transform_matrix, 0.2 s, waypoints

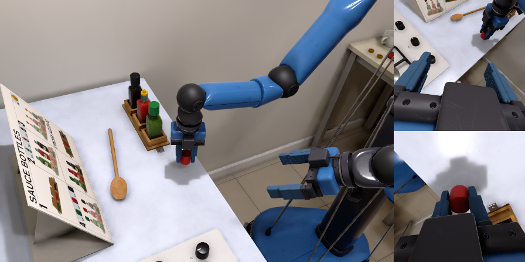R 617 -205 67, 0 0 -100, 91 -42 0, 32. L 549 86 272, 51 -65 -57, -79 -62 0, 94. Base. Camera 998 424 876, -40 -61 -69, -88 48 8
right matrix: 0.424 0.906 0.003 0.617 0.906 -0.424 0.002 -0.205 0.003 0.001 -1.000 0.067; gripper: 0.032
left matrix: 0.353 -0.787 0.506 0.549 -0.448 -0.617 -0.646 0.086 0.821 0.001 -0.571 0.272; gripper: 0.094
base: 0.000 0.000 0.000

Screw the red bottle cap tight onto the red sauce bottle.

right matrix: -0.008 1.000 -0.001 0.648 1.000 0.008 -0.001 -0.267 -0.001 -0.001 -1.000 0.137; gripper: 0.000
left matrix: 0.363 -0.783 0.505 0.549 -0.451 -0.622 -0.640 0.086 0.815 0.005 -0.579 0.272
base: -0.001 0.000 0.000
